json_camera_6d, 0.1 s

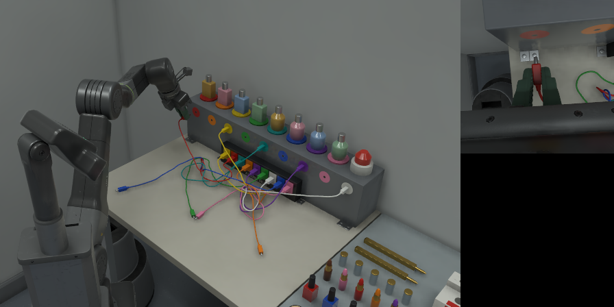R -162 -136 1884, 28 58 76, 73 39 -56, 11. Base. Camera 1068, 2 -83 -55
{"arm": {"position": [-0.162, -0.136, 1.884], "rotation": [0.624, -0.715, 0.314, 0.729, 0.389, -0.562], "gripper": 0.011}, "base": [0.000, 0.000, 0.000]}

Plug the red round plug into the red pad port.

{"arm": {"position": [-0.156, -0.139, 1.889], "rotation": [0.624, -0.715, 0.314, 0.729, 0.389, -0.563], "gripper": 0.000}, "base": [0.000, 0.000, 0.000]}
